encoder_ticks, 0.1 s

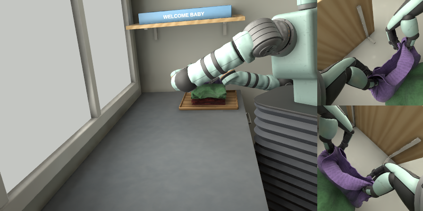R joints 36 0 -48 90 -25 -128 118, 512 -68 937, 61 -51 -61, 47 -39 79, 2, tips 13 27 104, 19 43 103, 4 41 107. L joints 56 38 -56 73 -15 27 62, 603 11 937, 35 -71 -61, -27 54 -79, 1, tips 15 -29 105, 18 -43 106, 4 -41 105. Torso joints 250. Base. Camera -467 1080 1290, 76 -57 -32, -62 -78 -9
2461,2045,1498,3076,1761,594,3394,2,13,27,104,19,43,103,4,41,107,2686,2477,1407,2881,1874,2359,2751,1,15,-29,105,18,-43,106,4,-41,105,250,0,0,2048

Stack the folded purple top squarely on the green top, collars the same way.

2453,2035,1492,3065,1753,593,3405,0,13,39,101,17,35,99,4,34,104,2674,2483,1409,2887,1872,2363,2742,0,17,-58,90,15,-24,96,4,-32,100,250,0,0,2048
